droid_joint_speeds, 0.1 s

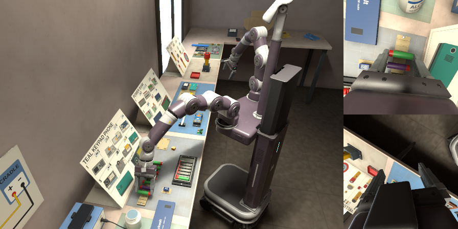R joints 29 -1 25 115 0 17 88, 401 -374 946, 35 -20 -91, -82 41 -40, 94. L joints 78 57 4 64 -26 39 -119, 125 789 838, -20 36 -91, 87 50 0, 64. Torso joints 617. Base. Camera -509 1263 1795, 57 -60 -56, -74 -67 -2

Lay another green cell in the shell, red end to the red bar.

[-0.01, 0.00, 0.00, 0.00, -0.01, 0.00, 0.02, 0.00, 0.08, -0.49, 0.16, 0.42, 0.19, -0.07, 1.25, 0.43, 0.000, 0.000, 0.000, 0.00]
